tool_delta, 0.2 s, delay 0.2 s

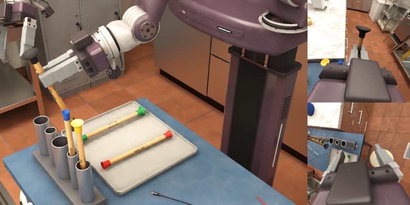R -358 459 900, -9 78 -62, -84 28 47, 94. L -218 405 692, -85 32 -42, -45 -3 89, 10. Base. Camera 1554, 0 56 83, 100 1 0

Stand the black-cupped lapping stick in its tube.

R500500500 L493498512500519504490 B500500500
